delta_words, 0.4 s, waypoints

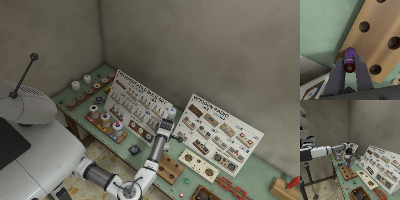R 141 1124 646, 0 100 0, 3 0 -100, 17. Base. Camera 1199, 5 74 67, 100 -7 0

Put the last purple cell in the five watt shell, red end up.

R left 21 up 90 away 13 close 17
